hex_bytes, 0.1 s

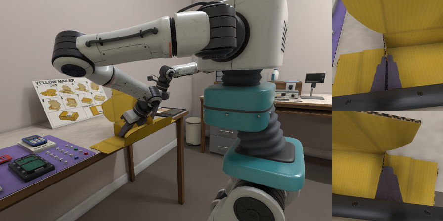R -91 254 913, -37 93 7, 57 16 81, 0. L -212 276 732, -61 70 38, 53 0 85, 2. Base. Camera 300, -1 23 97, 100 4 0

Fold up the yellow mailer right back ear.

83378381C7868027D7FFF800800800800800800FF4800802803
